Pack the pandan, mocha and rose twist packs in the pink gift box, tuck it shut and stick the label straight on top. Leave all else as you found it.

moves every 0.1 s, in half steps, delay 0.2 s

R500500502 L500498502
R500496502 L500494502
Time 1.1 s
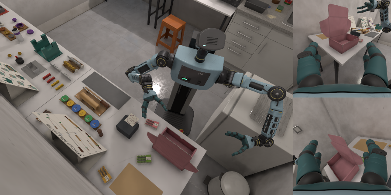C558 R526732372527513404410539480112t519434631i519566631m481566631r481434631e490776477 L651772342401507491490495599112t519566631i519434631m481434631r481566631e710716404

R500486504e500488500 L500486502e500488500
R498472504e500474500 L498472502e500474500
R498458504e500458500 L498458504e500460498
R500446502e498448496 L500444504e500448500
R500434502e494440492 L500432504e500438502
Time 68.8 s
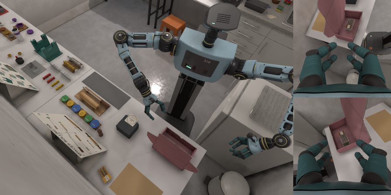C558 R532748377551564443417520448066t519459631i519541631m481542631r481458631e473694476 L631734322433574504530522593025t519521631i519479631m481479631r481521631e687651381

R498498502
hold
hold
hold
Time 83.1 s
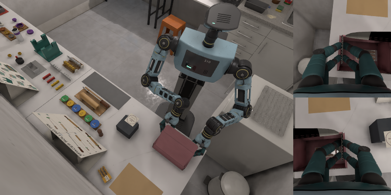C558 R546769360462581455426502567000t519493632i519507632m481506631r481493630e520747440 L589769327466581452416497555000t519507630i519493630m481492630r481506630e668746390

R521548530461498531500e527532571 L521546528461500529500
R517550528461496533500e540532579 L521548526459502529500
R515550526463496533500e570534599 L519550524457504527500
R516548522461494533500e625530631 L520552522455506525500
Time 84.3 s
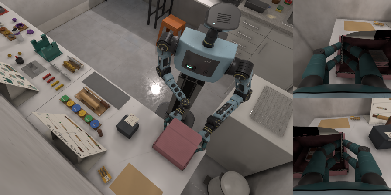C558 R551784368442537428423504564000t519493632i519507632m481506631r481493630e548758475 L595784334444538426419496559000t519507630i519493631m481493630r481506630e681749425

Rt500504498i500494497m500495498r500504498 L500498504t500497499i500505498m500505498r500496499
R502498504t500499500i500501500m500501500r500499500 L502498504t500501500i500499500m500499500r500501500
R502498506t500497500i500503500m500503500r500497500 L502498506t500503500i500497500m500497500r500503500
R506494510t500495500i500505500m500505500r500495500 L506494508t500505500i500495500m500496500r500505500
R515480524504498498500t500484499i500517499m500516499r500484500 L514480522502500496500t500513500i500487500m500488500r500513500
R521464538510498494500t500474499i500527498m500530497r500473500 L523466536504502492500t500511500m500487499
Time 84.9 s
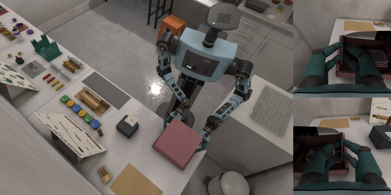C558 R552784368442537428423504564002t519491632i519509632m481509632r481491631e548757475 L595784334444538426419496559002t519509631i519491631m481490631r481508630e682749426

R513452544512494486500t500468499i500534498m500535498r500465500 L519456548504504484500i500492500m500492500
R493450544512490478500t500465500i500536499m500536500r500462500 L507456552500506478500i500497500m500498500
R467452537511484470500r500475500 L483462554493510470500e518488492
R445454533509480466500m500513500r500486499 L463468553487512464500e496502488
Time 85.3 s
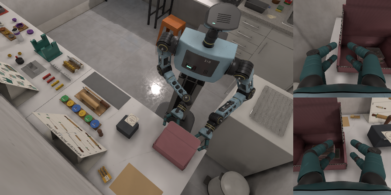C558 R554780373444542428422504563051t519466631i519533631m481535631r481467631e549757480 L598780339445541427419498559024t519520631i519479631m481478631r481519631e687746427

R429454527507476462500e425490548 L451470551483514460500
R426454522507474460500i500502500e413488540 L449470549483516458500
R424454516505474458500e403486528 L453470547483516458500
R424456510507472458500e398482516 L457470547483518458500
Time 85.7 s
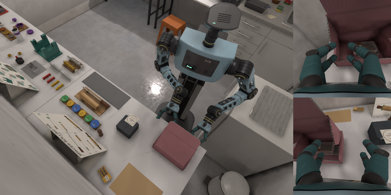C558 R548773378461555427418515555100t519442631i519558631m481557631r481443631e542756489 L594775347449547428424516563026t519521631i519479631m481479631r481521631e688745426

R424458500507472458500e392476504 L459468545483518458500
R426458490507470458500e390472490 L461466545485518458500
R428464478507470460500e394470476 L463464543485518458500
R431468465507470460500e403470462 L465464541485520458500
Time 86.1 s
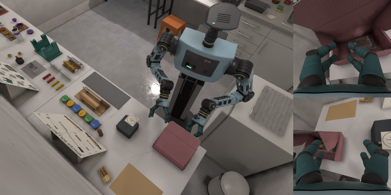C558 R535767380486565425416532543101t519442631i519558631m481558631r481442631e525753492 L587770355455552427437539567026t519521631i519479631m481479631r481521631e683749422

R437474449507470460500 L467462541487522458500
R445480431507468460500 L469460539487522458500
R460492409507468462500 L471458537489522458500
R476502391507468464500 L471456535489522458500
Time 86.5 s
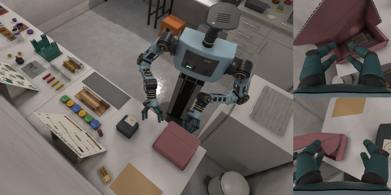C558 R525762375513568428418549531101t519442631i519558631m481558631r481442631e509748486 L581764362460556427457558569026t519521631i519479631m481479631r481521631e675752419

R501514378507470470500 L473454533489524460500
R525524372507472476500 L475452531489526460500
R551534375506474484500 L477450530491526460500
R570540381506476490500 L478450524493528462500
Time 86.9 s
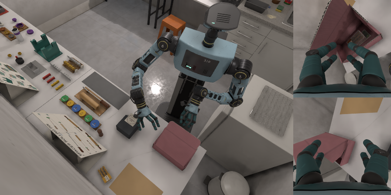C558 R520762358539566436425564519101t519442631i519558631m481558631r481442631e503746467 L576757367465560428481570568026t519521631i519479631m481479631r481521631e665755415

R586544390506480494500 L478450518493530464500
R598548400506484498500 L478450508495534466500e437494453
R606550408506486502500 L478452494495538470500
R608548418506488504500 L478454478497540476500
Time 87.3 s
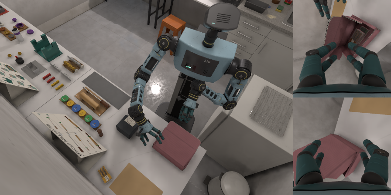C558 R529767339554564445429569511101t519442631i519558631m481558631r481442631e509743445 L572750371468564430508575566026t519521631i519479631m481479631r481521631e653756410

R581536446506492504500 L479462458496544484500
R551522473504496504500 L481470444498544492500
L487480456498534498500
R508504500 L493488474
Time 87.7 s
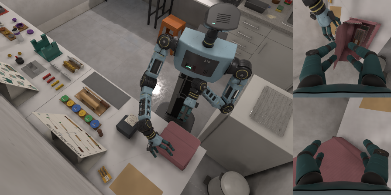C558 R545775325558565451428569508101t519442631i519558631m481558631r481442631e518737429 L568743368463568436533574559026t519521631i519479631m481479631r481521631e646755402

R504500502 L498494492
L500498500500502502500
hold
hold
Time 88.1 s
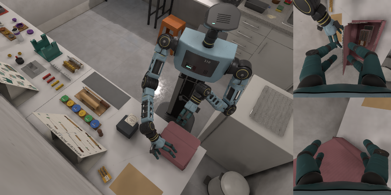C558 R547776324557566452427568508101t519442631i519558631m481558631r481442631e520737427 L566740362455568442542573553026t519521631i519479631m481479631r481521631e648753398

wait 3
R502498500
hold
hold
R500500502
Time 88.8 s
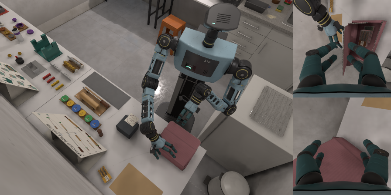C558 R547776324557567452427568508101t519442631i519558631m481558631r481442631e520737427 L566740362455568442542574554026t519521631i519479631m481479631r481521631e648753398

hold
L500498502
R502508506 L498504498i500503499m500502499r500499500
R506524512 L492516490t500495499i500509497m500509498r500492498
R510536516500500498500 L486526484t500499500i500503500m500502500r500498500
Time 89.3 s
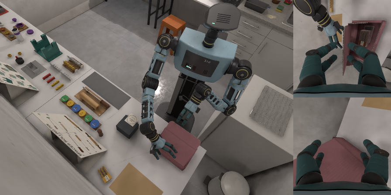C558 R547776323557566452427568508101t519442631i519558631m481558631r481442631e520736427 L566740362455568442542574554026t519521631i519479631m481479631r481521631e648753398

R512540520 L484532482500498498500t500495499i500509498m500508498r500492498
R512536520 L484534482t500500501i500500501m500500501r500500501
R514528520 L482534482t500495499i500507498m500508498r500493498
R512518516 L486528484t500500501i500500501m500500501r500500501
